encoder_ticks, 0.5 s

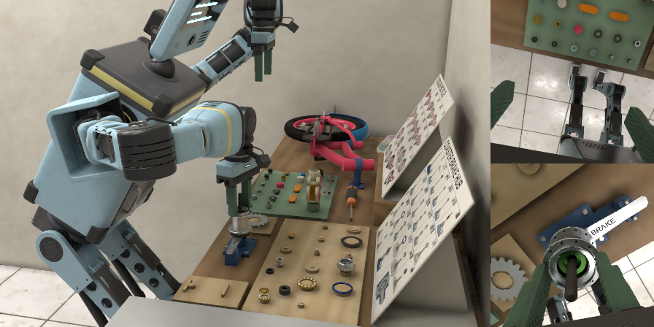R joints 134 51 -97 131 -82 87 -81, 390 -195 107, 2 0 -100, -34 -94 0, 45. L joints 157 47 -79 113 -50 113 -103, 354 213 354, 0 0 -100, 0 -100 0, 110. Torso joints 364. Base. Camera 715 -1389 627, -24 92 -32, 97 25 -1
3572,2626,941,3537,1112,3036,1127,45,3831,2586,1152,3331,1484,3328,873,110,364,0,0,2048

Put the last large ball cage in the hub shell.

3582,2628,951,3534,1128,3046,1123,60,3831,2586,1152,3332,1484,3328,873,110,364,0,0,2048
